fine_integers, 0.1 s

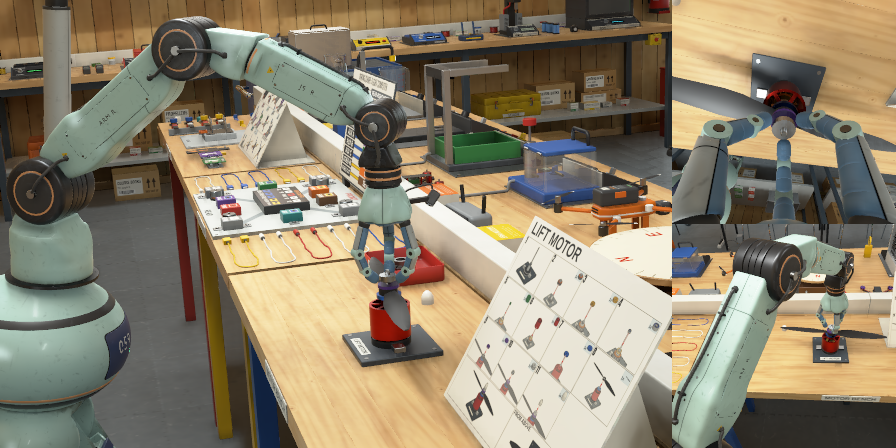R 577 -145 134, 0 0 -100, -8 -100 0, 33, tips 0 -24 146, 21 12 146, -22 12 146. Base. Camera 602 -1868 662, -6 97 -25, 100 5 -6
57660,-14533,13359,31372,-1204,-73,3299,0,-2432,14630,2077,1235,14648,-2177,1230,14626,0,0,0

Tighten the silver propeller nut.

57663,-14537,13358,30817,6186,-51,3320,0,-2408,14630,2089,1245,14644,-2075,1228,14627,0,2,0
